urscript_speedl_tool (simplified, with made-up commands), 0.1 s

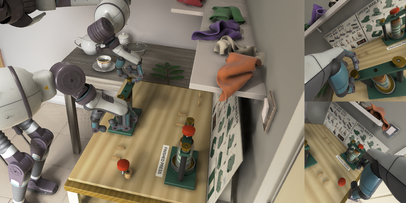R -90 611 672, 2 100 1, 99 -2 13, 29, tips 24 24 134, 25 92 135, 8 54 93. L -61 648 1058, 3 100 1, -100 3 -5, 4, tips 10 -40 134, 40 -74 135, 9 -56 87. Base. Camera 841, 3 58 81, 100 -6 0

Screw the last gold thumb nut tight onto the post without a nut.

right: speedl(in_tool([0.000, 0.000, 0.000, 0.00, 0.00, 0.00]), a=5)
right: rq_move(194)
right: set_thumb([0.000, 0.000, 0.000])
right: set_index([0.000, 0.000, 0.000])
right: set_middle([0.000, 0.000, 0.000])
left: speedl(in_tool([0.000, 0.000, 0.000, 0.00, 0.00, 0.00]), a=5)
left: rq_move(239)
left: set_thumb([-0.005, 0.014, 0.005])
left: set_index([0.003, -0.014, 0.004])
left: set_middle([0.000, 0.000, 0.000])
set_base([0.000, 0.000, 0.00])
